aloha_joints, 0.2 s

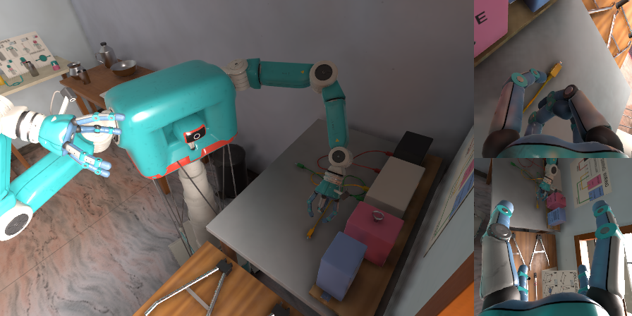R joints 50 69 18 121 -62 91 -92, 339 -261 500, 38 76 -53, 92 -37 12, 126, tips 0 -73 123, 72 0 123, 0 72 123, -72 0 123. L joints 83 57 -113 83 -16 26 -86, 542 218 56, 22 -63 -74, 24 -70 67, 0, tips 0 -16 98, 21 0 123, 0 16 73, -22 0 123. Torso joints 457. Base. Camera 884 -272 834, -65 38 -65, 57 81 -10
[1.442, 0.997, -1.973, 1.442, -0.281, 0.453, -1.504, 0.00, 0.000, -0.016, 0.098, 0.021, 0.000, 0.123, 0.000, 0.016, 0.073, -0.022, 0.000, 0.123, 0.880, 1.206, 0.315, 2.103, -1.079, 1.581, -1.608, 1.00, 0.000, -0.073, 0.123, 0.072, 0.000, 0.123, 0.000, 0.072, 0.123, -0.072, 0.000, 0.123, 0.457, 0.000, 0.000, 0.000]

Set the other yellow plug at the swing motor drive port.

[1.440, 0.994, -1.972, 1.440, -0.281, 0.447, -1.502, 0.00, 0.000, -0.024, 0.085, 0.021, 0.000, 0.123, 0.000, 0.017, 0.079, -0.021, 0.000, 0.123, 0.880, 1.206, 0.314, 2.103, -1.079, 1.581, -1.609, 1.00, 0.000, -0.073, 0.123, 0.072, 0.000, 0.123, 0.000, 0.072, 0.123, -0.072, 0.000, 0.123, 0.457, 0.000, 0.000, 0.000]
